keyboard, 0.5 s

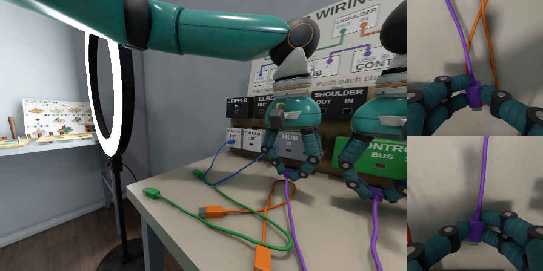R 283 122 203, 6 99 9, -76 -1 65, 9, tips 0 -13 145, 12 14 146, -12 13 146. L 176 116 267, 10 99 5, -65 3 76, 8, tips 0 12 144, 12 -13 145, -12 -13 146. Base. Head 23 9. Camera 168, 0 16 99, 100 0 0

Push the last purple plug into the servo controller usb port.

R> d22 r21 w16 i2 q5 j2 x9 L> d62 r16 w53 k1 e4 l2 x8 thumb 0 -2 -1
